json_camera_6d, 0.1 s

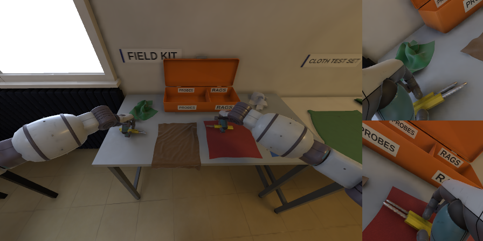R 253 43 828, 0 71 71, 8 -70 71, 11, tips 24 35 133, 26 79 135, 9 55 83. L -307 67 805, 0 71 70, -9 70 -71, 11, tips 24 -35 133, 27 -79 135, 9 -55 84. Base. Head 0 45. Camera 1446, 0 -71 -71
{"right": {"position": [0.253, 0.043, 0.828], "rotation": [-0.997, -0.060, 0.057, 0.083, -0.703, 0.706], "gripper": 0.011, "thumb": [0.024, 0.035, 0.133], "index": [0.026, 0.079, 0.135], "middle": [0.009, 0.055, 0.083]}, "left": {"position": [-0.307, 0.067, 0.805], "rotation": [0.996, 0.064, -0.061, -0.088, 0.698, -0.711], "gripper": 0.011, "thumb": [0.024, -0.035, 0.133], "index": [0.027, -0.079, 0.135], "middle": [0.009, -0.055, 0.084]}, "base": [0.000, 0.000, 0.000], "head": [0.001, 0.786]}

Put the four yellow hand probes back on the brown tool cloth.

{"right": {"position": [0.253, 0.036, 0.822], "rotation": [-0.997, -0.060, 0.057, 0.083, -0.703, 0.706], "gripper": 0.000, "thumb": [0.025, 0.039, 0.132], "index": [0.026, 0.074, 0.133], "middle": [0.009, 0.055, 0.083]}, "left": {"position": [-0.307, 0.061, 0.799], "rotation": [0.996, 0.064, -0.060, -0.088, 0.703, -0.705], "gripper": 0.000, "thumb": [0.025, -0.039, 0.132], "index": [0.028, -0.073, 0.133], "middle": [0.009, -0.055, 0.083]}, "base": [0.000, 0.000, 0.000], "head": [0.001, 0.786]}
